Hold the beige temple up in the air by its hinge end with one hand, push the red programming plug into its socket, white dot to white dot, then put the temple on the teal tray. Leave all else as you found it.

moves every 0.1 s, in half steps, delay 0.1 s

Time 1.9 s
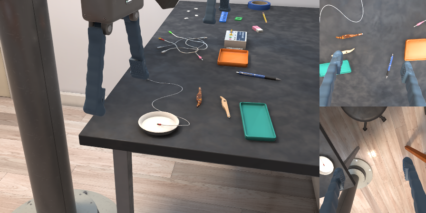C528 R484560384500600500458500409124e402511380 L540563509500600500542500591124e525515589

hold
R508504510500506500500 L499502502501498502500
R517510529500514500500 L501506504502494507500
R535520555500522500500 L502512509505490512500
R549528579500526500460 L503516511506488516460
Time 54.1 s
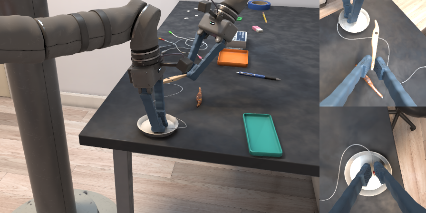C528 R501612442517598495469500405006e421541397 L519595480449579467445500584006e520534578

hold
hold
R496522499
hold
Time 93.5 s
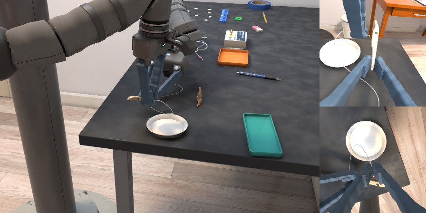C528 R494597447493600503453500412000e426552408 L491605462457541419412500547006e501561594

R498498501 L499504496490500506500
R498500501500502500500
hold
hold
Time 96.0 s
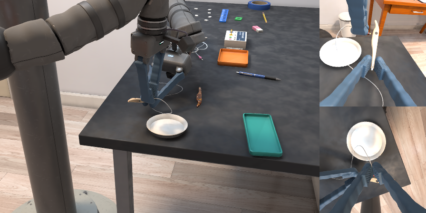C528 R494596447497600501452500412000e426552408 L492606462455546424414500551006e501561592

R469498517483506471500 L519510505535514478500
R463498521480506468500 L520510503535516476500
R462500525480506468500e451536506 L520508503533516476500
R463508523482506468500 L516504500528512479500
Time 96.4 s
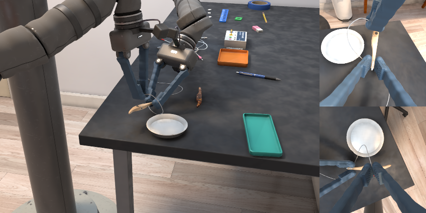C528 R488596451516598490449499414000e418557407 L495608463456567440419500559006e511551585

R467516522482506468500 L512502501523510483500
R477528515480506468500 L506500500515506490500
R487538509480506468500
R498544501480506468500 L502500501
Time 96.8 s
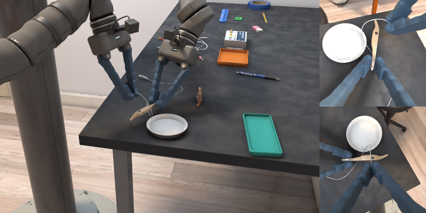C528 R483599454534591477446500416000e408565410 L497609463460578452423500563006e516544577

R502542499480506468500
R505534497481504472500
R502524499483502477500
R502512499490502485500
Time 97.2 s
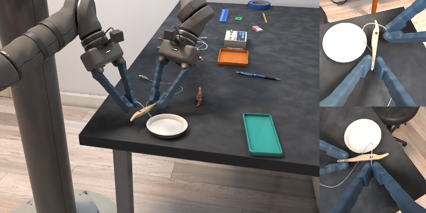C528 R483606454549580465443500418000e400570413 L498608463460578452423500563006e516543576

hold
hold
hold
R501506498 L498494499
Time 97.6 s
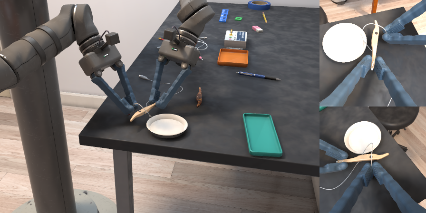C528 R483607454552576462442500419000e399571413 L498608463460578452423500563006e516543576

R502510499 L499488498
R503512497 L499484496
R505510497 L501484498
L501490498
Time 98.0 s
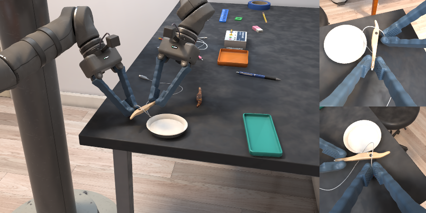C528 R484609454552576462442500419000e399571413 L497607463460578452423500563006e516543576

hold
hold
R500500500
R500500500500500500510
R500500500500500500508
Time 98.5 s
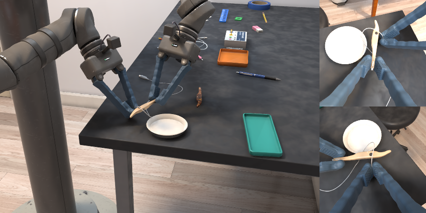C528 R484610453552577463442500419000e399571413 L498606462460578452423500563006e517542576

hold
hold
hold
hold
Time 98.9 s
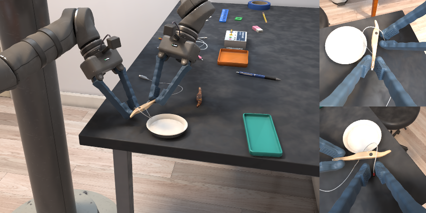C528 R484610453552577463442500419006e399571413 L498606462460578452423500563006e517542576

hold
hold
hold
hold
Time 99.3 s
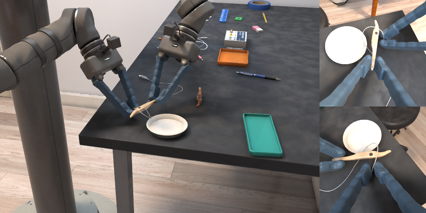C528 R484610453552577463442500419006e399571413 L498606462460578452423500563006e517542576

hold
R500500500500514500500 L500498500
R500500500501528498500e507534552
R502502501499538498500
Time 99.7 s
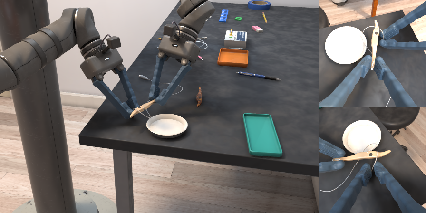C528 R484609453552576461440500420006e399571414 L498606462460578452423500563006e517542576

R502502499497542497500
R502504501496544499500
R502504501496544499500
R500504500497542497500e496544617 L500498500
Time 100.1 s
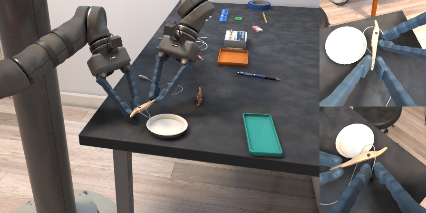C528 R484610453541576449422500437006e400580429 L498605462460578452423500563006e517542576

R498504499497538497500e494536610
R496504499498530499500e493526589
R498504499498520499500e496514563
R498502499498510499500
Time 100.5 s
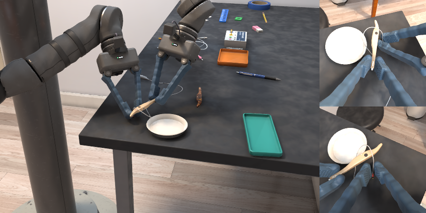C528 R484611453528575440410500457006e399587448 L498605462460578452423500563006e517542576

hold
hold
R500500500
hold
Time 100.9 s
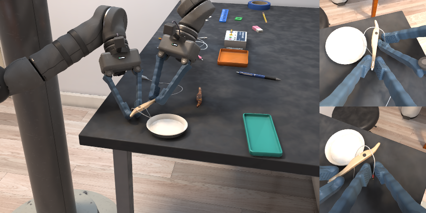C528 R484611453526574438408500461006e399588453 L498605462460578452423500563006e517542576

hold
hold
R499500502 L500498500
Re497502512 L501496498
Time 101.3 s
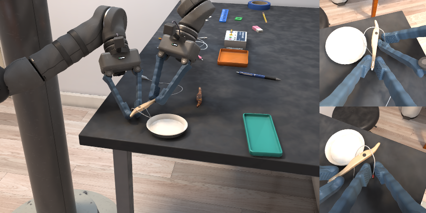C528 R484611453526574438408500461006e399588452 L498605462460578452423500563006e517542576

R501502504 L501494498
L501494498
R499500502e497502512
hold
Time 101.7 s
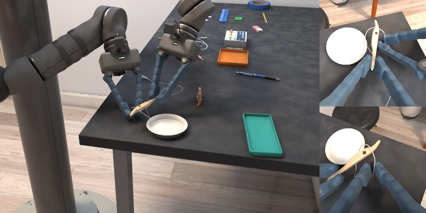C528 R484611454526574438408500461006e399589454 L498604462460578452423500563006e517541576

hold
hold
hold
L500496500
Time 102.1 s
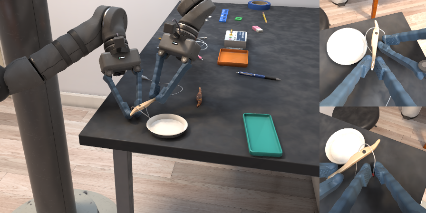C528 R484611454526574438408500461006e398589455 L498604462460578452423500563006e517541576

Re497502510 L498494499
L498492501
R499502502e494504515 L498492501
hold
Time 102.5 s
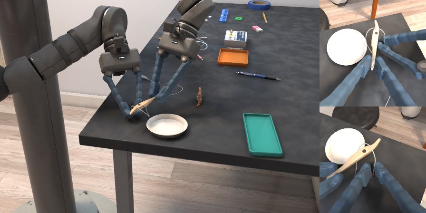C528 R484611454526574438408500461006e398589456 L497603462460578452423500563006e517541576

hold
hold
hold
hold
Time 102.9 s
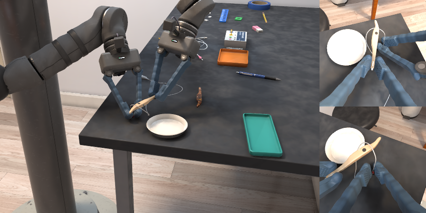C528 R484611454526574438408500461006e397589457 L497603462460578452423500563006e517540576

R502500499
R503498497
hold
hold
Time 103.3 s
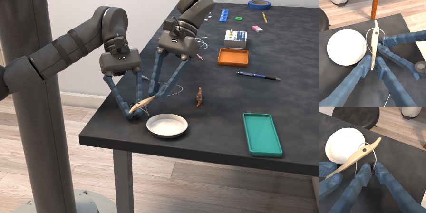C528 R484611454526574438408500461006e397589457 L497603462460578452423500563006e517540576

R501500498
hold
hold
hold
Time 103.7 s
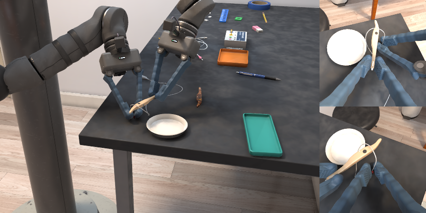C528 R484611453526574438408500461006e397589457 L497603462460578452423500563006e517540576

R500500500500500500504
hold
R500498500498502499500 L500498500
R500496500495504495500
R500496500492508490500
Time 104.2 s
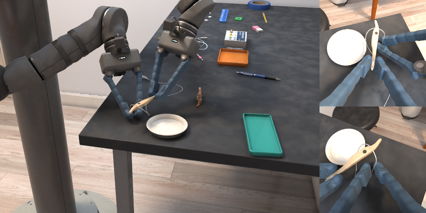C528 R484611453526574438408500461009e397589457 L497603462460578452423500563006e517540576

R498496499493510488500 L500498500
R498496499493510488500
R500498500
R500500500497502495500
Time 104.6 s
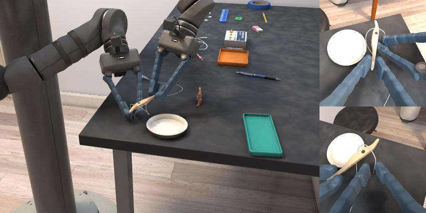C528 R484610453527570434406505466010e397589458 L497602462460578452423500563006e518540576

hold
hold
hold
hold
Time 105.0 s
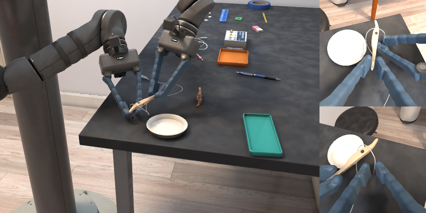C528 R484610453528568432406506467010e397590458 L497602462460578452423500563006e518540576

R499500498
R497502497
R497504495
R499504496
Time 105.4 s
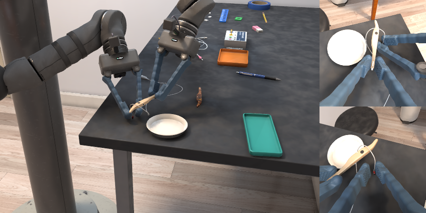C528 R484610453528568432406506467010e396590457 L497602462460578452423500563006e518540576

hold
R501502498
hold
hold
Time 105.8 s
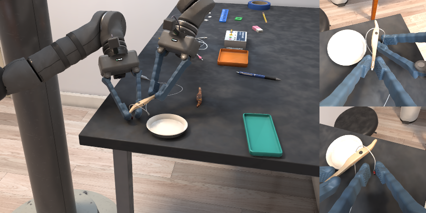C528 R484611452528568432406506467010e396589457 L497602462460578452423500563006e518540576

hold
R500500500500502500490
hold
hold
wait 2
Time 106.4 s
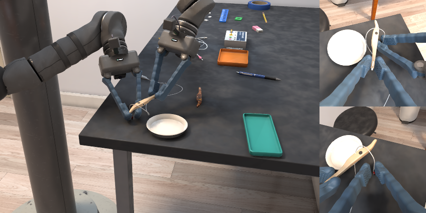C528 R484611452527568432405506468003e396590457 L497602462460578452423500563006e518540576

hold
hold
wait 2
Re509496482
Re517492467
